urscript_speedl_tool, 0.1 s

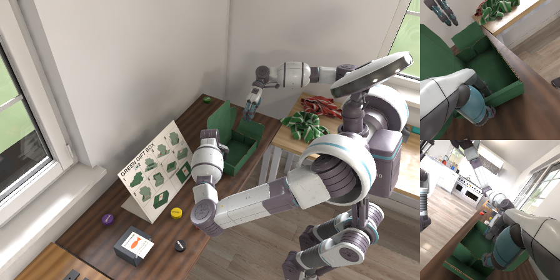R 237 1192 1434, -17 92 -35, -45 -39 -80, 38, tips 21 28 153, 30 86 154, 6 88 154. L 61 1339 1201, -12 97 -22, -49 -25 -84, 5, tips 21 -45 151, 31 -69 152, 7 -71 152. Base. Camera 1361, 1 69 72, 100 -1 0

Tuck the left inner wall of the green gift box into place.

speedl(in_tool([-0.035, -0.092, -0.010, 0.05, -0.01, 0.13]), a=5) # right
rq_move(180) # right
set_thumb([0.000, 0.036, 0.000]) # right
set_index([0.000, 0.000, 0.000]) # right
set_middle([0.000, 0.000, 0.000]) # right
speedl(in_tool([-0.003, 0.109, 0.018, 0.05, 0.01, 0.06]), a=5) # left
rq_move(255) # left
set_thumb([0.000, 0.000, 0.000]) # left
set_index([0.000, 0.000, 0.000]) # left
set_middle([0.000, 0.000, 0.000]) # left
set_base([0.000, 0.000, 0.00])
